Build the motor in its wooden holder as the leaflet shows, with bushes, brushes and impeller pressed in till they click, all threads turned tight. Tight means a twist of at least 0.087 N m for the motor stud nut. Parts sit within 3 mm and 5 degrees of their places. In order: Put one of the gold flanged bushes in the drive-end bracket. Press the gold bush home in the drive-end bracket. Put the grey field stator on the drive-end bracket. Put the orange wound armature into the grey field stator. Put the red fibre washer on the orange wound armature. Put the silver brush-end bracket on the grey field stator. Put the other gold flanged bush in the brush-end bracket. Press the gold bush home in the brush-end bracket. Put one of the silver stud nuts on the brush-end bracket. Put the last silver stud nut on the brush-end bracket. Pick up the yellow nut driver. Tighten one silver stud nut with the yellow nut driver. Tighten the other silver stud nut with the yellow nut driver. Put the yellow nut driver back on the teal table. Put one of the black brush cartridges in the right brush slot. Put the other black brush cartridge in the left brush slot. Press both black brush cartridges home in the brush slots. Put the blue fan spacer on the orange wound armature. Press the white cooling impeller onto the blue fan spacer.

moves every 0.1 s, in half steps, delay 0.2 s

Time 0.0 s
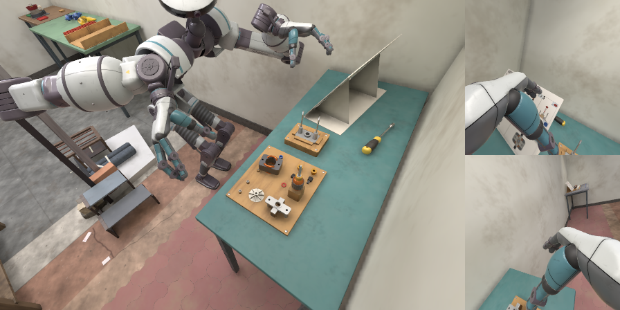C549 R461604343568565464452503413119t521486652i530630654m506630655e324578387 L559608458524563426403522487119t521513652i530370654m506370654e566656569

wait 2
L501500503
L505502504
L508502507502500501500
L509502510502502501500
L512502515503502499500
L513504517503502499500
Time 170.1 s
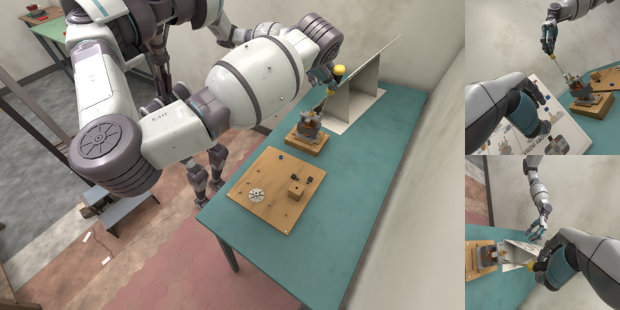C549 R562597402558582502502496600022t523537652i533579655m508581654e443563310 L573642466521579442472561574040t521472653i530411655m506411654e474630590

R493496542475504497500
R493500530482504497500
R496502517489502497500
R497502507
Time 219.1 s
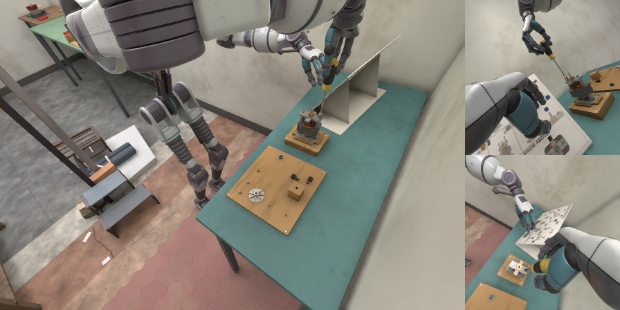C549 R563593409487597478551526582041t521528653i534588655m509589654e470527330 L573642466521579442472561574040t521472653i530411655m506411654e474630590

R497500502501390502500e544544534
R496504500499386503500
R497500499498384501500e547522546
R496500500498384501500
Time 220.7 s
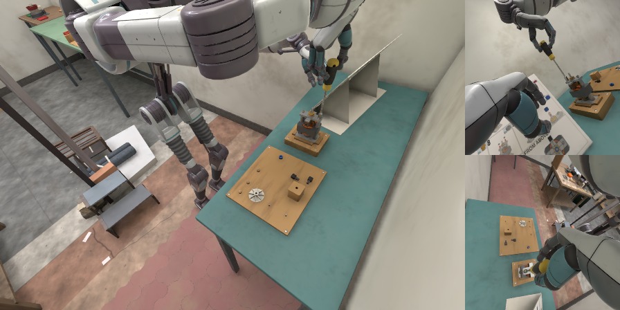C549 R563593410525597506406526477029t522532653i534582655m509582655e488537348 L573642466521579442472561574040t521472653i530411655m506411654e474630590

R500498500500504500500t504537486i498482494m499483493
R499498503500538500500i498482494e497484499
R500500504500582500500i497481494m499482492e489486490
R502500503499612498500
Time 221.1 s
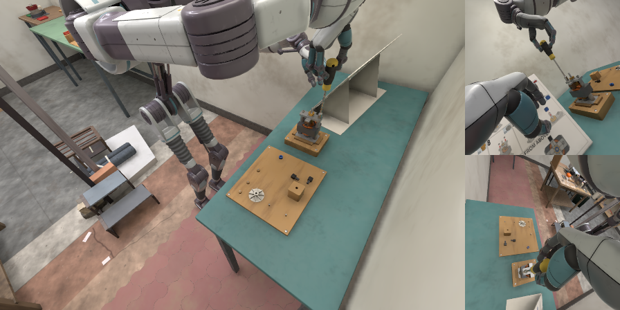C549 R563593410525597504404526486026t521536653i534581654m509582654e488537348 L573642466521579442472561574040t521472653i530411655m506411654e474630590

R503500501500622500500e479506470
R503500501502622499500e470498462
R503500501501622497500
R504498502501622497500e456486452
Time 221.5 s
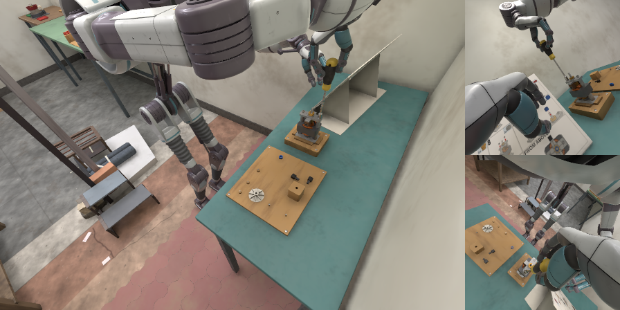C549 R563593410520597483424526559026t521535653i534581654m509582654e485536344 L573642466521579442472561574040t521472653i530411655m506411654e474630590

R504500500501622497500
R505498497501620497500e450466453
R503498498501614497500e450452460
R502498496501608497500
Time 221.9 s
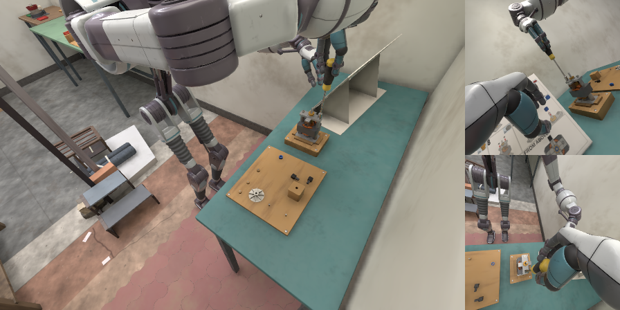C549 R563593410498596474503527596026t520535653i534581654m509582654e477532336 L573642466521579442472562574040t521472653i530411655m506411654e474630590

R502498496499602498500e457438479
R502498496499598498500
R502498496499596498500i497483494m499482493e470418504
R500498496499596498500
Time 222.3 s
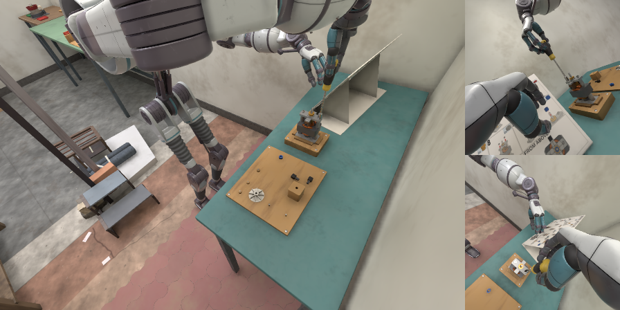C549 R563593410482597481565526571025t518536652i534580654m509583654e469520332 L574641466521579442473562574040t521472653i530411655m506411654e474630590

R500498496497594499500t508534488i497484495e483408529
R500498496497594499500
R500498496497594499500e497410553
R500498496498596501500
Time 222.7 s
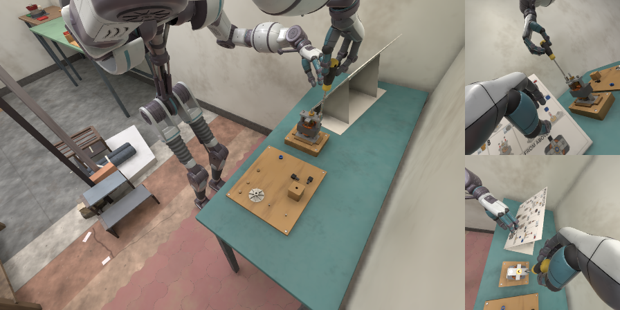C549 R563593410475597494594526524025t516536652i534580654m509583654e465504336 L573641466521579442473562574040t521472653i530411655m506411654e474630590

R497498495497598502500t512533488e512424570
R499498494497604502500t515532489i498487496
R497498495497610502500t516532489e526436588
R495498496498600504500t516531490m498482494e526464566
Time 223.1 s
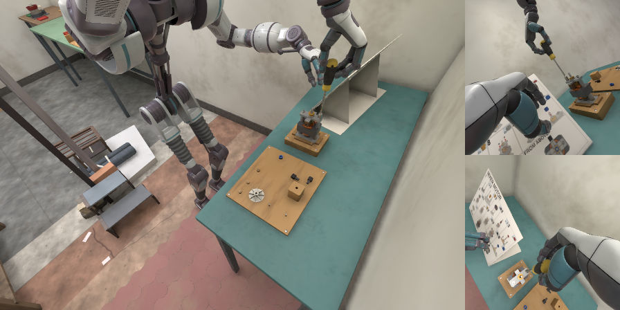C549 R563593410477597512588526461025t514536652i534578654m510584654e466490348 L574641466521579442472562574040t521472653i530411655m506411654e474630590

R494498499496560505500t517531490i497488496
R496498498498524504500
Rt513529490m499483494
R497498499499502503500
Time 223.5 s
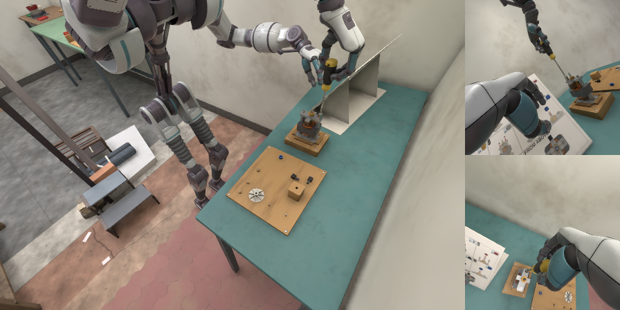C549 R563593410485597520563525426025t520536653i534580655m508583654e469485356 L574642466521579442472562574040t521472653i530411655m506411654e474630590

Rm500484494
Rt511528491
R500498500499504503500
R497496499501540502500e516520500
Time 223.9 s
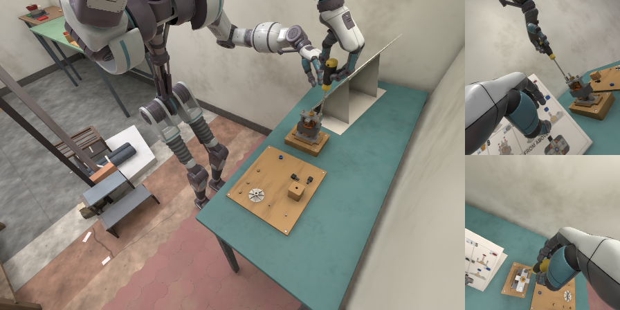C549 R563593410485597520562525426025t520536653i534580655m508583655e470484356 L573642466521579442472561574040t521472653i530411655m506411654e474630590

R494492499501584502500e530542496
R494492499501580502500e527540495
R497492499500542504500t512526491i498488496
Rt517526492i498490497m498482493
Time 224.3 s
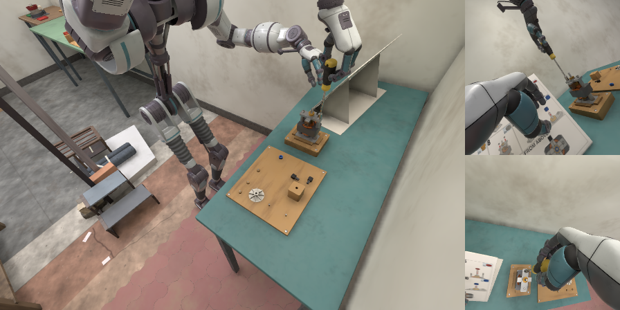C549 R563593410495597524528525407025t515536652i534578654m510585655e473490356 L574642466521579442472561574040t521472653i530411655m506411654e474630590

Ri498491497
Rt518525492
R497494499501504502500t518524492
hold
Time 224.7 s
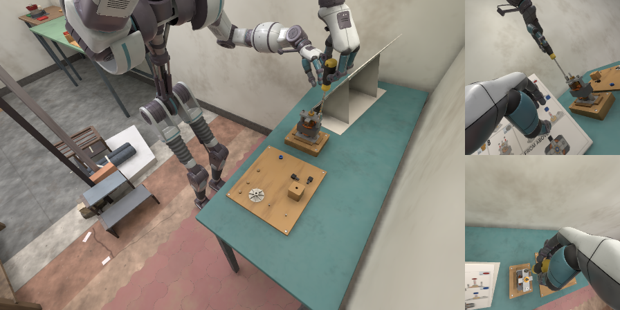C549 R563593410494597524527525407024t516537652i535578654m509585655e474491356 L574642466521579442472561574040t521472653i530411655m506411654e474630590

hold
R498494501501484502500
R498494501501466502500t514518495i497492497m499487495
R500494500501472502500t504506499i499497499m500496499
Rt497500500i500499500m501501500
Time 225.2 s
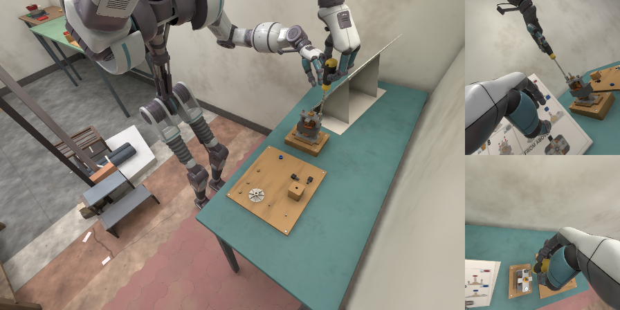C549 R563593410491597523538525411025t519537653i535579654m508584655e473491354 L574642466521579442472562574040t521472653i530411655m506411654e474630590

R500494500501500502500t496499500i500499500m501502500
Ri500499500
Rt499499500i499500500m500501500
Rt500497500i500503500m500503500
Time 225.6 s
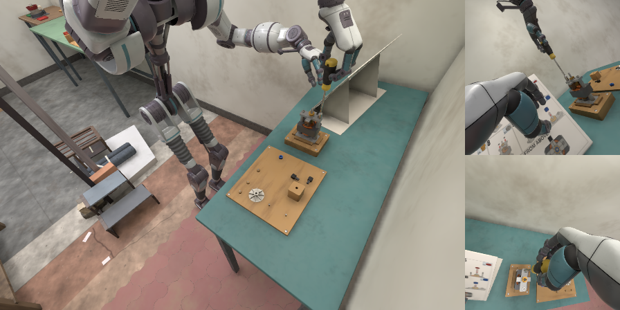C549 R563592410489597523542525413028t516535653i536580655m509586655e473492353 L573642466521579442472562574040t521472653i530411655m506411654e474630590

Rt502492499i499508499m500507499
Rt504492499i499508499
Rt504496500i499505500m500502500
R498500501500492500500t503499501m500498500
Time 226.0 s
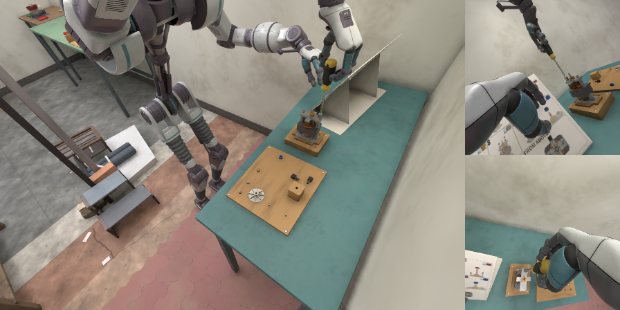C549 R563592410489597523542525413041t518528652i535587654m509592654e473492353 L573642466521579442472561574040t521472653i530411655m506411654e474630590

R501500502500458500500t502501501m500496500e486506478
R502500503499418498500
R501500502498396497500e470528443
R498502501500392496500
